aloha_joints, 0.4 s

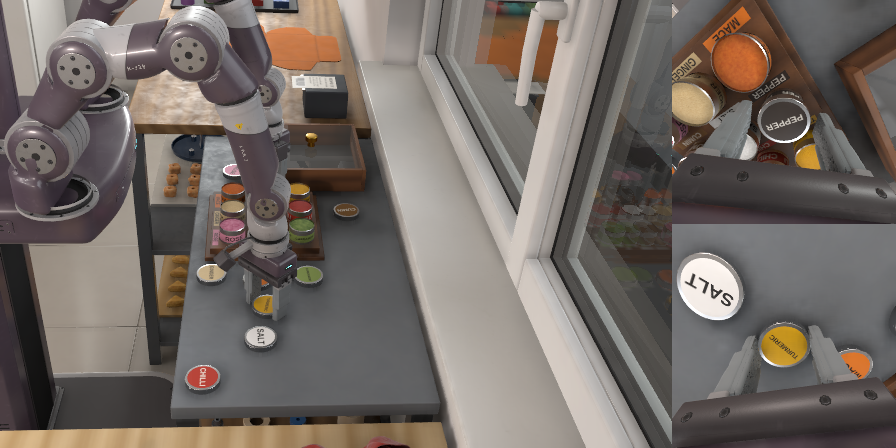R joints 7 28 37 98 2 17 -53, 404 -230 15, -1 1 -100, -71 71 1, 54. L joints -14 26 29 102 0 23 -30, 407 100 61, 0 0 -100, 70 71 0, 70. Torso joints 691. Base. Camera 376 -1296 893, 11 83 -55, 99 -9 6
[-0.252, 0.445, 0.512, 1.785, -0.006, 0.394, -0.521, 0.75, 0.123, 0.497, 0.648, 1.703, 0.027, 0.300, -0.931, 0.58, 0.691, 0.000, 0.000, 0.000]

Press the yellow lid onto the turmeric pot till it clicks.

[-0.170, 0.314, 0.501, 1.887, -0.003, 0.433, -0.606, 0.74, -0.014, 0.420, 0.597, 1.729, 0.022, 0.400, -0.789, 0.47, 0.691, 0.000, 0.000, 0.000]
